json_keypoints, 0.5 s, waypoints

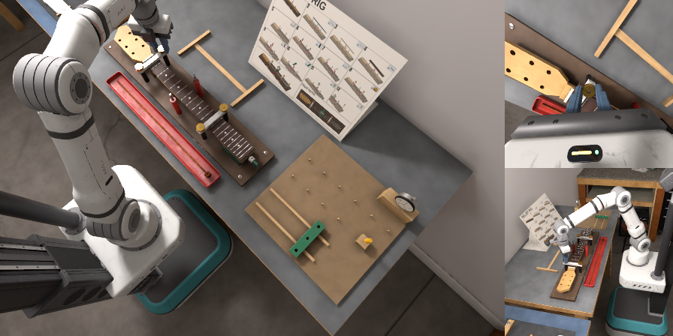R 493 322 91, 0 0 -100, 61 -79 0, 24. Camera 251 -362 891, 20 23 -95, 72 -70 -2
{"arm": {"points": [493.5, 321.6, 211.2, 479.9, 339.2, 91.2, 506.8, 304.0, 91.2]}}

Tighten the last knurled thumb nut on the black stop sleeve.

{"arm": {"points": [494.2, 322.1, 211.4, 499.5, 330.4, 91.4, 488.7, 313.5, 91.4]}}
